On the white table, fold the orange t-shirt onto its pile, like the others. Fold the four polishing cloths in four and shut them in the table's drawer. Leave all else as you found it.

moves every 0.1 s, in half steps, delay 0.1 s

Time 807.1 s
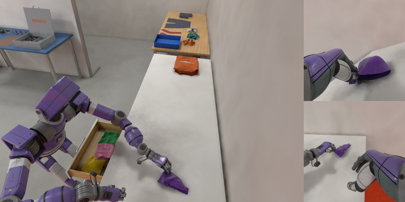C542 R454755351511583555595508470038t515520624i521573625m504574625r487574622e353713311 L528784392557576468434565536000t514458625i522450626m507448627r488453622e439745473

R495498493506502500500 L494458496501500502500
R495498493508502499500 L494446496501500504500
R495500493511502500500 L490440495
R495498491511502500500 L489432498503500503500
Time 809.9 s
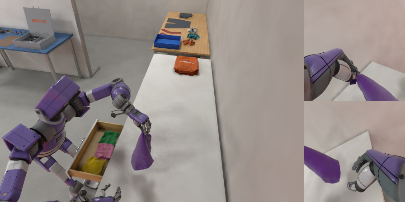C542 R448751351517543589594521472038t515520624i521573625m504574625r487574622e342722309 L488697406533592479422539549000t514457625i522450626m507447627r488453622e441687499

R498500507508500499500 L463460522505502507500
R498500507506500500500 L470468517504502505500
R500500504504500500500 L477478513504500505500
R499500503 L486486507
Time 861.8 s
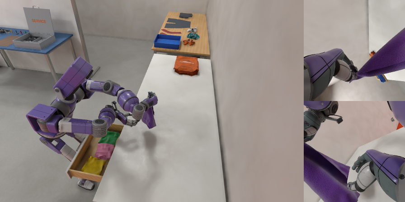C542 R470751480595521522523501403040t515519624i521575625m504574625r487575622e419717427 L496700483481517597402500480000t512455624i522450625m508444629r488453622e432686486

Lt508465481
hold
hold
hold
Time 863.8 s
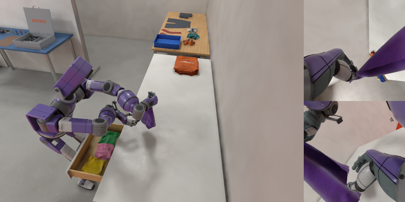C542 R470751479595521522522500403040t515519624i521575625m504574625r487575622e419717427 L496700483481517597402500480000t512455624i522450625m508444629r488453622e432686486

hold
hold
hold
hold
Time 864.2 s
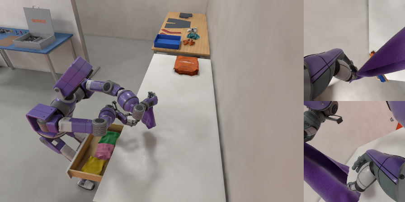C542 R470751479595521522522500403040t515519624i521575625m504574625r487575622e419717427 L496700483481517597402500480000t512455624i522450625m508444629r488453622e432686486

hold
hold
hold
hold
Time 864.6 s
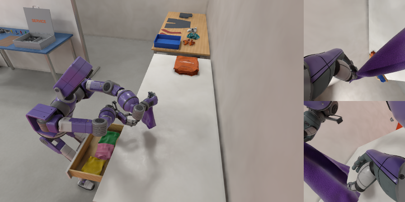C542 R470751479595521522523500403040t515519624i521575625m504574625r487575622e419717427 L496700483481517597402500480000t512455624i522450625m508444629r488453622e432686486

hold
hold
hold
hold
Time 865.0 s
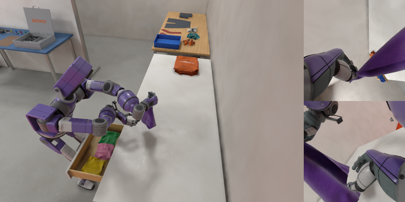C542 R470751479595521522523500403040t515519624i521575625m504574625r487575622e419717427 L496700483481517597402500480000t512455624i522450625m508444629r488453622e432686486

hold
hold
hold
hold
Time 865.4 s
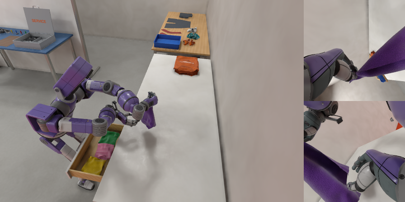C542 R470751479595521522523500403040t515519624i521575625m504574625r487575622e419717427 L496700483481517597402500480000t512455624i522450625m508444629r488453622e432686486

hold
hold
hold
hold
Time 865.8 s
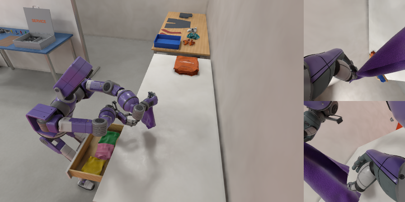C542 R470751479595521522523500403040t515519624i521575625m504574625r487575622e419717427 L496700483481517597402500480000t512455624i522450625m508444629r488453622e432686486

hold
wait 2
R502500499t500503500i500498500m500498500r500498500
R504500499500502500500t500504500i500499500m500499500r500496500
R506500500500506500500t501515497i500492499m500496499e502494510
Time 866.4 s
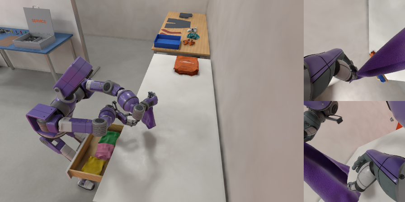C542 R471751479595521522522500403038t515520624i521574625m504573625r487574622e419717427 L496700483481517597402500480000t512455624i522450625m508444629r488453622e432686486

R508500499500506500500t500502500i500497500m500497500e502490516
R511500500500508500500t501510498i500494499m500497500e501492515
R514500497500508500500t499494502i500501501m500500501e500500517
R514502497500508500500t500496501m500500501e500500511
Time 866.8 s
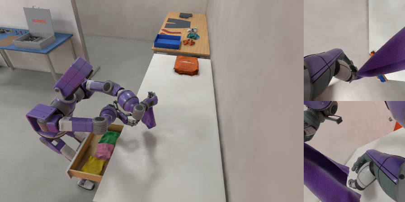C542 R473751479596520517517500401025t516529623i521568625m504570625r488571621e419716430 L496700483481517597402500480000t512455624i522450625m508444629r488453622e432686486

R514502497498510501500e499502515
R516500498500510500500e499506509
R516498498500508500500t500499500e499508509
R516500496500508500500e498510507
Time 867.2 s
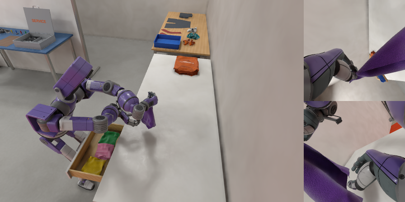C542 R476752478597520510510500401032t515524625i521570626m504571626r488571621e419717433 L496700483481517597402500481000t512455624i522450625m508444629r488453622e432686486

R518500496500508500500e499512509
R519500495500510500500e498516505
R519500495500510500500e497516510
R521500494500508500500e497516510
